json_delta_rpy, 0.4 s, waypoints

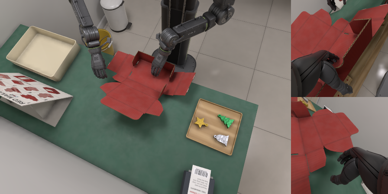R 487 -208 83, 9 6 -99, 85 51 10, 44, tips 12 11 104, 17 68 105, 3 67 105, -10 68 102, -23 70 92. L 322 35 21, -13 5 -99, -93 34 14, 81, tips 13 7 103, 18 -89 104, 3 -90 105, -10 -90 102, -23 -87 86. Base. Camera 778 244 869, -29 -22 -93, -40 91 -9

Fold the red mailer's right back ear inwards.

{"right": {"position": {"x": -0.7, "y": 13.5, "z": -50.4}, "rotation": {"roll": 0.2, "pitch": -0.7, "yaw": 3.1}, "thumb": {"thumb_x": 0.0, "thumb_y": -0.2, "thumb_z": 0.8}, "index": {"index_x": -0.1, "index_y": -0.5, "index_z": 0.1}, "middle": {"middle_x": 0.0, "middle_y": 0.1, "middle_z": 0.0}, "ring": {"ring_x": 0.0, "ring_y": -0.1, "ring_z": 0.0}}, "left": {"position": {"x": -2.1, "y": 0.8, "z": -8.2}, "rotation": {"roll": 0.5, "pitch": 2.1, "yaw": 0.0}, "thumb": {"thumb_x": -0.1, "thumb_y": -0.7, "thumb_z": 0.5}, "index": {"index_x": 0.0, "index_y": 0.0, "index_z": 0.2}, "middle": {"middle_x": 0.1, "middle_y": 2.9, "middle_z": 2.1}, "ring": {"ring_x": 0.0, "ring_y": 0.3, "ring_z": 0.0}, "little": {"little_x": -0.2, "little_y": -0.8, "little_z": -0.2}}, "base": {"forward": 0.0, "left": -0.1, "turn_left": 0.0}}
